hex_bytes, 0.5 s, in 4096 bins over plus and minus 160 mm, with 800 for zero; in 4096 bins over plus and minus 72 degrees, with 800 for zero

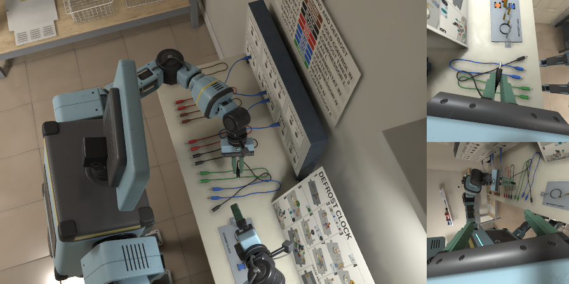R 57 1236 326, -23 55 81, 38 81 -45, 110. L 57 1496 587, 3 86 -51, -100 0 -6, 12. Base. Camera 1623, -2 91 42, 100 2 0

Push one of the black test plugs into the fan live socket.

80080080080080080000065F65468FA5D80440AFFF800800800
